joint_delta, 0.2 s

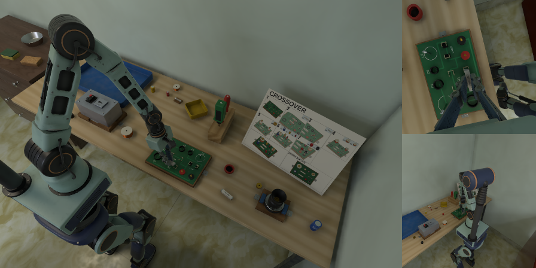R joints 10 30 -20 135 2 13 61, 320 -210 64, -1 -18 -98, -100 1 1, 12. Torso joints 387. Base. Camera -121 -591 1010, 54 27 -80, 46 -89 1

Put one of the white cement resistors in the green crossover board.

R505518505476501527497489 B500500500
